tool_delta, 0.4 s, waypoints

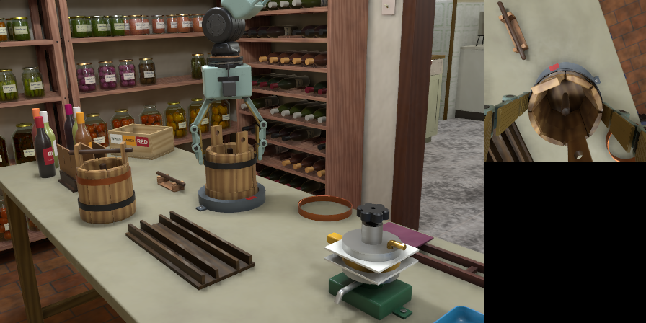R -45 339 1205, 0 100 -1, 99 0 14, 143. Base. Camera 1243, -1 28 96, 100 4 0

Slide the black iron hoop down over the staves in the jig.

R500500504500501500488 B500500500
